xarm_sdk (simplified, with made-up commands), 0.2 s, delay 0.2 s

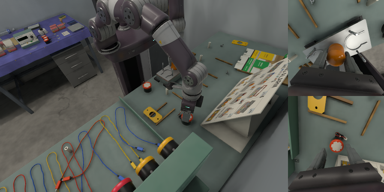R 574 -137 75, 0 1 -100, -45 89 1, 63. L 303 83 87, -2 2 -100, -60 -80 -1, 52. Base. Camera 764 -455 618, -56 34 -75, 63 76 -13
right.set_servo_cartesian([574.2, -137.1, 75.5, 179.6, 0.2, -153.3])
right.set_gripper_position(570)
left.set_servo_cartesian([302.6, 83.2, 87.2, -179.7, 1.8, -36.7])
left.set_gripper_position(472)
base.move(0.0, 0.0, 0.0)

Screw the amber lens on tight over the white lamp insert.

right.set_servo_cartesian([574.2, -136.9, 75.5, 179.6, 0.1, -153.3])
left.set_servo_cartesian([302.8, 83.6, 86.6, -179.7, 1.7, -43.4])
left.set_gripper_position(381)
base.move(0.1, 0.0, 0.0)
